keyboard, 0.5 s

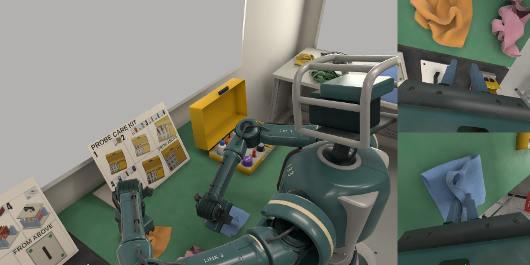R 104 924 803, 35 79 51, 45 -62 64, 11. L -180 798 605, 0 100 1, 80 1 -59, 30. Base. Camera 1753, 0 56 83, 100 0 0

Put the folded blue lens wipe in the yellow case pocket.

R> a2 f1 s5 k12 j8 z19
